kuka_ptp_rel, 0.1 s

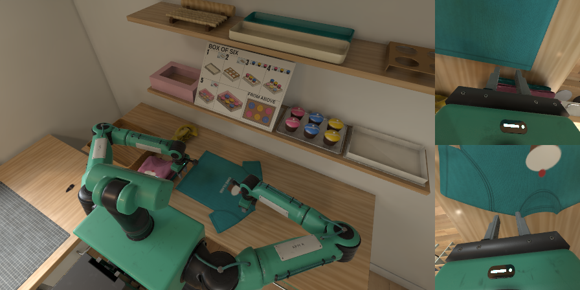R joints 89 49 -105 124 80 -77 -14, 456 -195 70, 0 0 -100, 100 0 0, 36. L joints 79 50 -94 123 77 -83 -17, 467 199 70, 1 0 -100, -100 1 -1, 35. Torso joints 676. Base. Camera -44 -307 1091, 58 32 -75, 49 -87 0

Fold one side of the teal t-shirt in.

R: PTP_REL {A1 -0.92, A2 0.06, A3 -0.35, A4 -0.47, A5 -1.08, A6 0.81, A7 -0.25}
L: PTP_REL {A1 -0.85, A2 -0.30, A3 -0.36, A4 -0.57, A5 -0.93, A6 0.60, A7 0.16}
L: GRIP(37.6)
